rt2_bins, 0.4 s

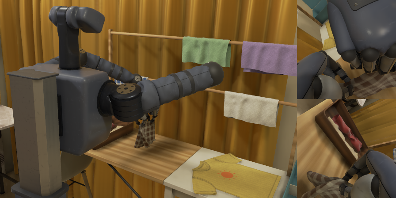R 481 -60 153, 37 -5 -93, 11 99 0, 0, tips 15 40 122, 16 56 124, 7 45 63, -10 43 56, -22 41 51. L 560 -69 153, 5 0 -100, 11 99 0, 0, tips 15 -40 123, 17 -56 124, 7 -45 63, -10 -43 56, -22 -42 51. Base. Camera -715 -689 680, 86 43 -28, 46 -89 4

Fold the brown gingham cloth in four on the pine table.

0 128 128 128 128 128 128 255 128 128 128 128 128 128 128 128 128 128 128 128 128 128 128 128 129 128 128 128 128 255 128 128 128 128 128 128 128 128 128 128 128 128 128 128 128 128 128 128
